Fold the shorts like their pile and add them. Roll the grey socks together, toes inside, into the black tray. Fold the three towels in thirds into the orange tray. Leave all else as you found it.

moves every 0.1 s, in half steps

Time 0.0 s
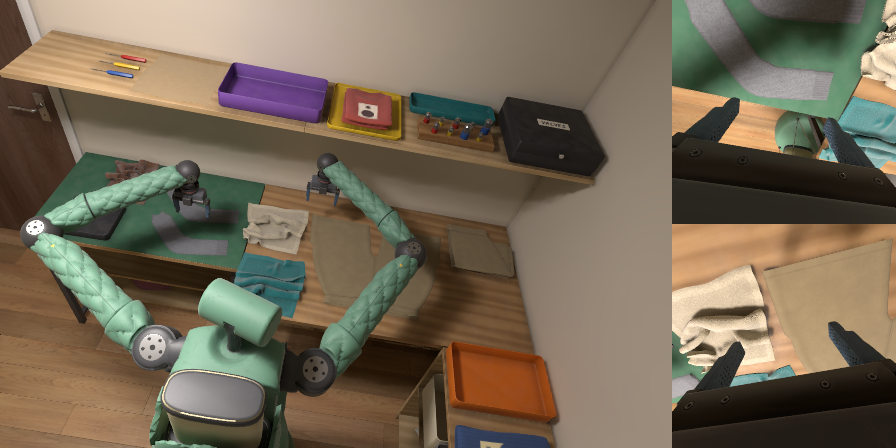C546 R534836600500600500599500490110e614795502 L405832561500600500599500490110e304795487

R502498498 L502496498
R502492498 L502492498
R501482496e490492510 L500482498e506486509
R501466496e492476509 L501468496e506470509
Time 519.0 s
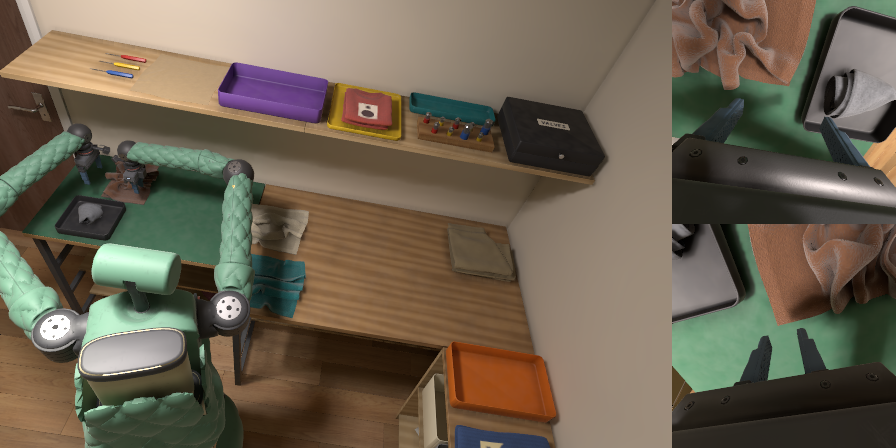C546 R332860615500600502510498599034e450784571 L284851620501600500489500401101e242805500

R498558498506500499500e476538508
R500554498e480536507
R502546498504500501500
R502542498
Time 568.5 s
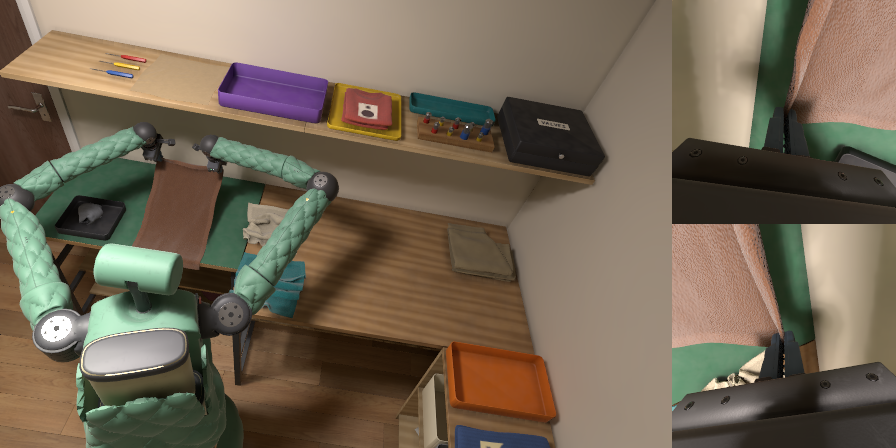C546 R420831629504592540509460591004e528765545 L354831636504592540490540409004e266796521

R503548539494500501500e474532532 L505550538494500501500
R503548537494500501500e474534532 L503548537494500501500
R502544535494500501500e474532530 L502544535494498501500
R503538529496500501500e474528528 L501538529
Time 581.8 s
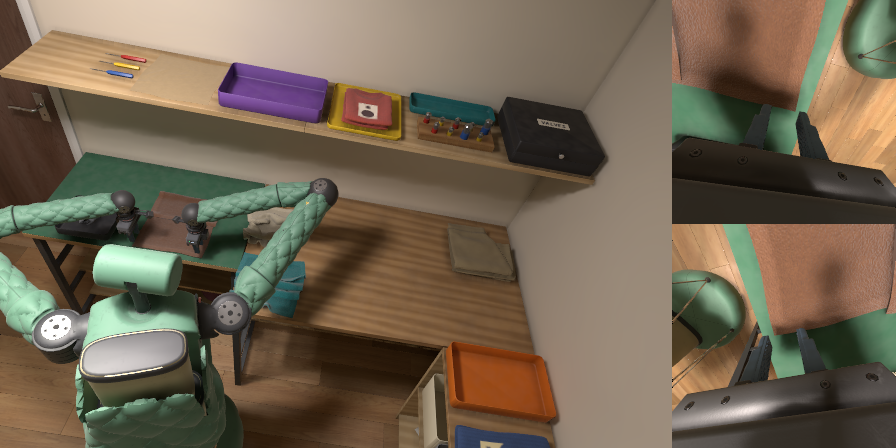C546 R410870547500600505510495599034e530776549 L343870554501600506490506401034e233812490

R498504498 L499504494
R499510496 L500510492
R499516496 L500518492
R499526496e485512514 L501526494
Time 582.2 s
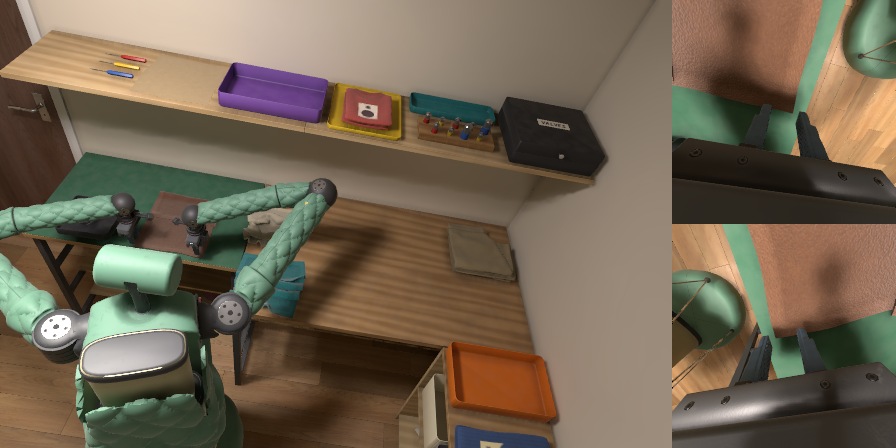C546 R410872547500600505510495599034e529777551 L343873553500600506490506401034e233813490

R500532498 L500530498
R500532498 L500530498
R500530498 L500530498
R500520498 L500522498
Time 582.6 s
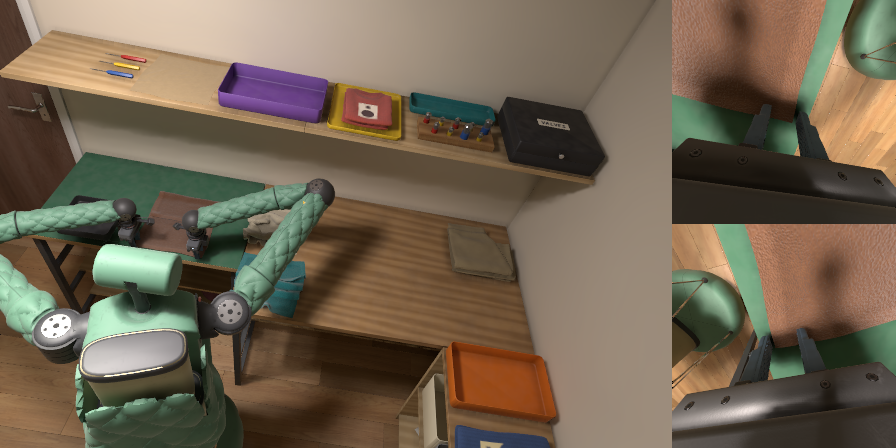C546 R410880547500600505510495599034e527780553 L343880553501600506490506401034e233817490

R500512498 L500514498
R500504498
hold
hold
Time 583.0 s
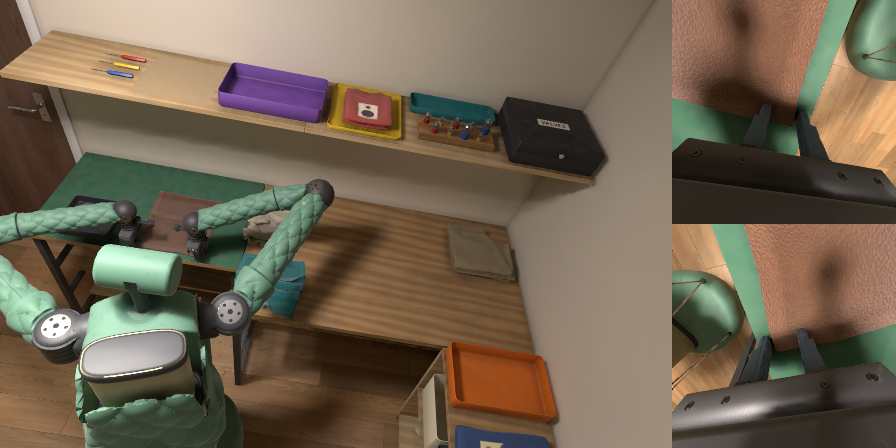C546 R410881547500600506510494599034e527781553 L343881553501600506490506401034e233818490

hold
R501502504504500499492 L501504504504500501492
R502502511511500498500 L500504510510500500500
R501502514513500498500 L501504514513500498500
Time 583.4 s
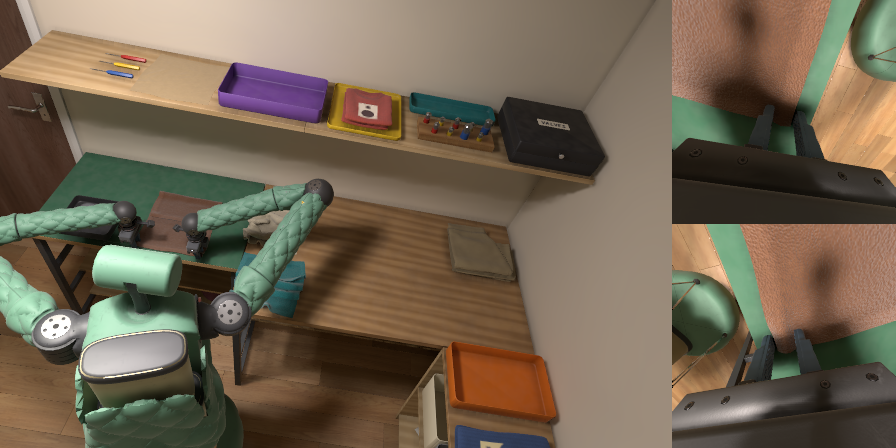C546 R410881548501599511510489599026e526781554 L343881554501599511490511401027e232818490

R501502514513500498492 L501504514513500498492
L502504513
R501504506504500501492 L500504508504500499492
hold
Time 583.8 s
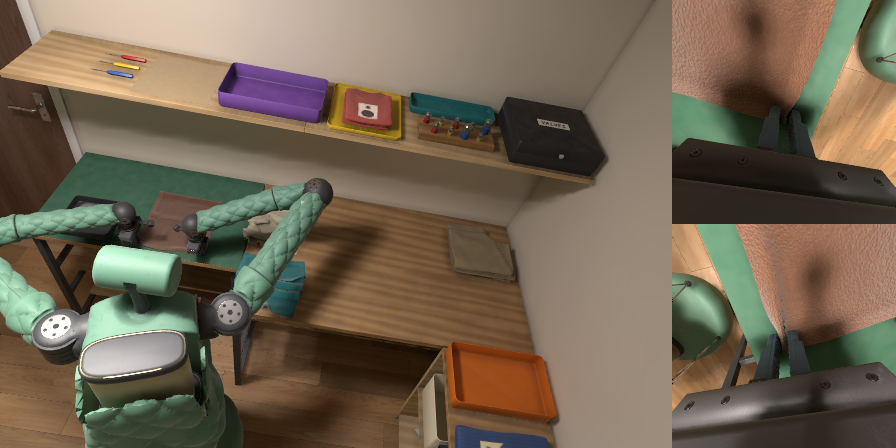C546 R410881549501599515510485598012e526780554 L343881556502599514490515402013e232818489

R502502502502500500495 L502504500502500500495
hold
R500502500502500500497 L502504498502500500497
hold
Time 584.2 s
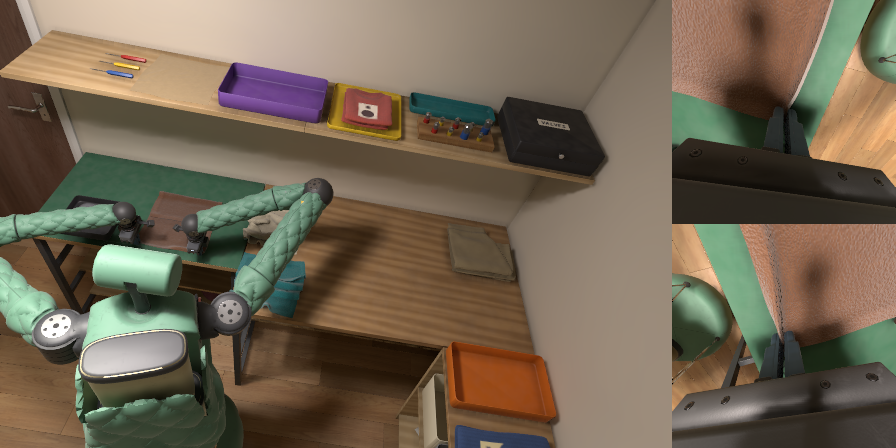C546 R410881549501599515510485598004e526780554 L343881556501599516490516402004e232818489

hold
R502498502 L502500502e503496505
R503492507498500500500 L503494507498500500497
R503482515e503492494 L503484515496500499500
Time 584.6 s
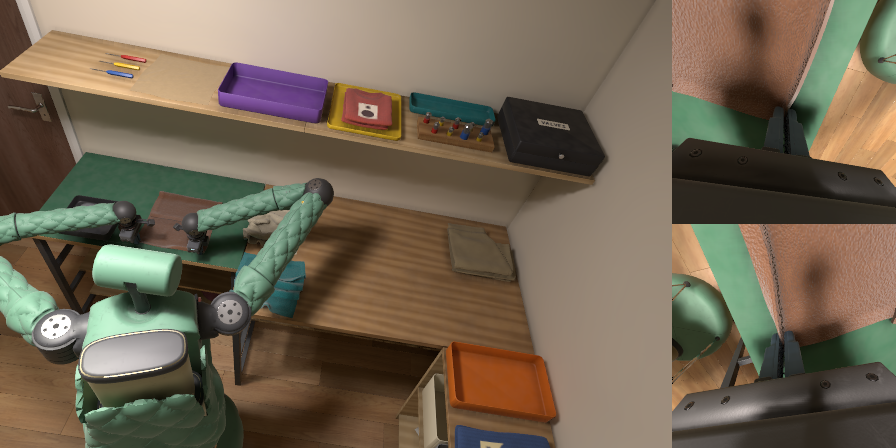C546 R410880550501599515510485598004e526780553 L343881557502599515490515402004e232817490

R502472521496500499500e505488493 L504470523496500501500
R503464525496500499500e510490492 L503462527496500501500
R505460529494500501500e512492490 L505460529496500501500
R504460531494500501500 L504460531496500501500
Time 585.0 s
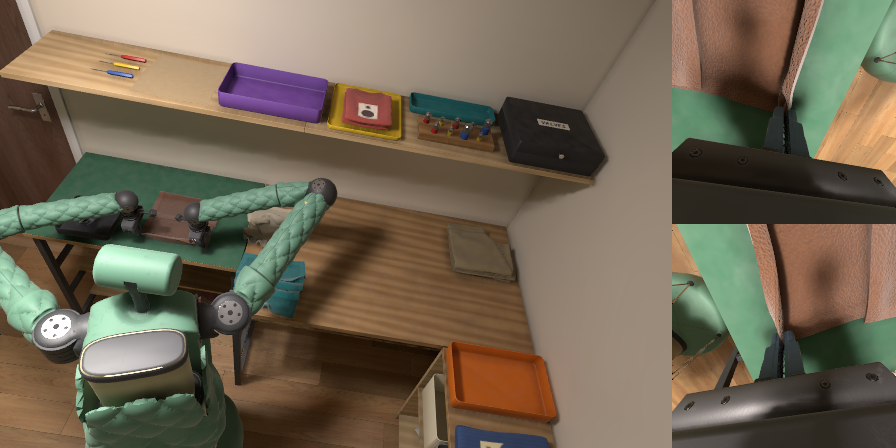C546 R411873557501599510510489599004e529777550 L344873564501599511490511401004e235814493

R502460531494500501500 L504460533494500501500
R502460531494500501500 L502460531494500501500
R502460531494502501500 L503460529494500501500
R505460529494502501500 L503460529494500501500
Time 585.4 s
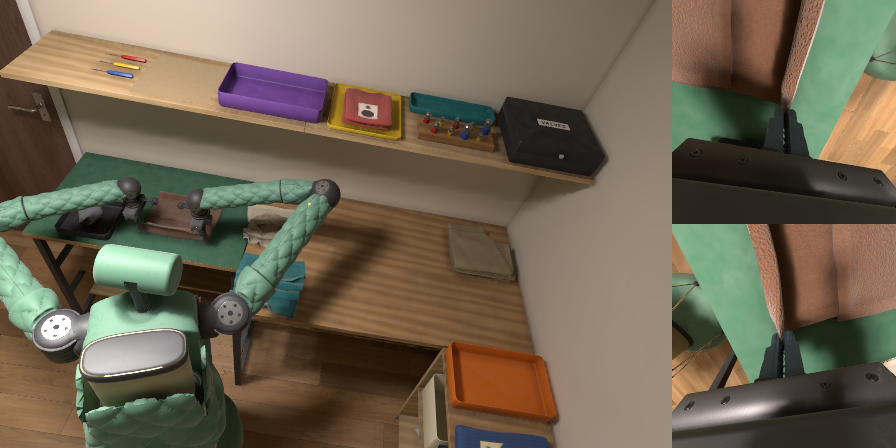C546 R412865564500600506511494599004e532776548 L345865571500600506490506401004e239810498

R505460529494500501500 L502460531494500501500
R502464531494500501500e496496501 L504462531494500501500
R502466533492500499500e491494504 L504464531492500500500
R502470533492500499500e491500506 L504470531492500500500
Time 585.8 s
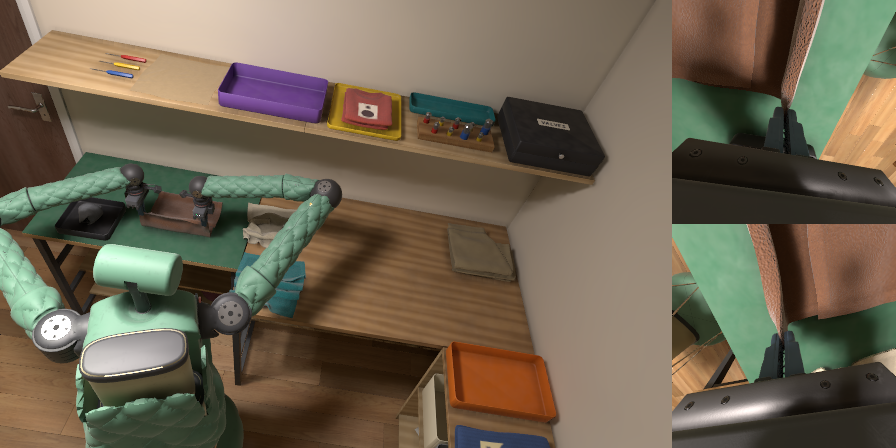C546 R412857572500600500510500599004e533774547 L346857578500600500489500401004e244806503

R502474533494500501500e493506507 L502476533494498501500
R504480535492500500500e492506509 L501480537494500501500
R505486538492500500500 L503486539491500502500
R504490543489500502500 L504490543487500502500e543496541
